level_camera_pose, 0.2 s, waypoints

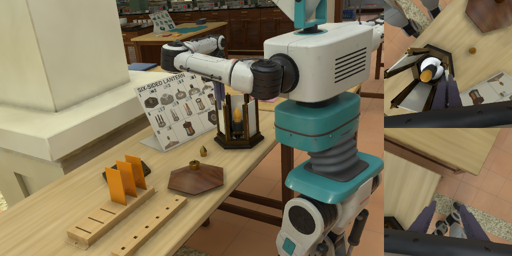R 457 529 1592, 0 100 0, 95 0 -32, 62. L 62 510 1433, 0 100 0, -94 0 -35, 3. Base. Camera 1502, -4 38 92, 99 11 0
R614632648500600500595500468062 L515627608500600500406500465003 B500500500

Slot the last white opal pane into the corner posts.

R614632648501600499595499468062 L515631608500600500406500465000
